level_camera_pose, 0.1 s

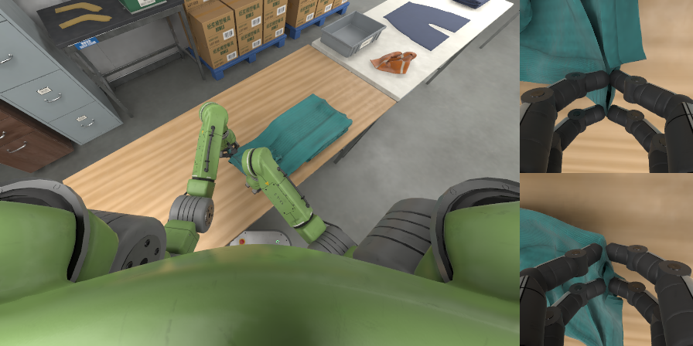R -4 686 254, 1 99 11, -73 8 -68, 0, tips 19 -10 144, 18 6 144, -18 8 144, -18 -7 144. L -142 685 412, 3 100 8, -80 7 -59, 0, tips 18 9 145, 18 -6 143, -18 -8 143, -18 8 144. Base. Head 0 66. Camera 1579, 0 91 41, 100 0 0
R499671313501599511427508432000t500500500i500500500m500500500r500500500 L465671353503600508420507441000t500500500i500500500m500500500r500500500 B500500500 E500500

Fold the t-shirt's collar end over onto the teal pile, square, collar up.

R501665315501599513427509433000t500521489i500469480m500468480r500531481 L466664355503600508420508441000t500477487i500529481m500532480r500468480 E500499
